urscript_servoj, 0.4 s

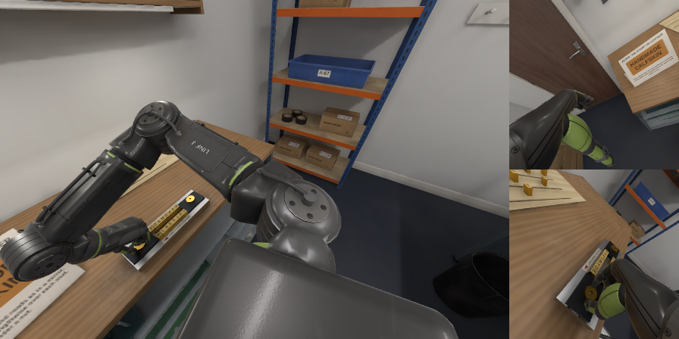R joints 99 22 -116 100 87 -103 168, 438 -168 47, 0 1 -100, -4 -100 -1, 12, tips 15 28 124, 15 66 125, 7 45 63, -10 42 56, -22 42 51. L joints 97 81 -46 121 93 -105 39, 350 352 344, 0 0 -100, -100 0 0, 96, tips 15 12 123, 21 -106 124, 4 -106 125, -13 -107 122, -28 -104 102. Torso joints 361. Base. Head -70 42. Camera 50 -77 536, 25 -70 -67, -94 -34 0
servoj([1.7271, 0.3843, -2.0178, 1.7500, 1.5217, -1.7919, 2.9403]) # right
rq_move(222) # right
set_thumb([0.015, 0.028, 0.124]) # right
set_index([0.015, 0.066, 0.125]) # right
set_middle([0.007, 0.045, 0.063]) # right
set_ring([-0.010, 0.042, 0.056]) # right
set_little([-0.022, 0.042, 0.051]) # right
servoj([1.6939, 1.4083, -0.8066, 2.1156, 1.6311, -1.8244, 0.6842]) # left
rq_move(0) # left
set_thumb([0.015, 0.012, 0.123]) # left
set_index([0.021, -0.106, 0.124]) # left
set_middle([0.004, -0.106, 0.125]) # left
set_ring([-0.013, -0.107, 0.122]) # left
set_little([-0.028, -0.104, 0.102]) # left
set_torso([0.361])
set_base([0.000, 0.000, 0.0000])
set_head([-1.2222, 0.7382])

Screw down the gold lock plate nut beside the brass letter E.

servoj([1.7603, 0.4204, -2.0477, 1.8863, 1.3678, -1.7336, 2.7515]) # right
rq_move(209) # right
set_thumb([0.015, 0.024, 0.124]) # right
set_index([0.015, 0.070, 0.126]) # right
set_middle([0.007, 0.044, 0.064]) # right
set_ring([-0.010, 0.041, 0.056]) # right
set_little([-0.021, 0.041, 0.051]) # right
set_base([0.000, 0.000, 0.0004])
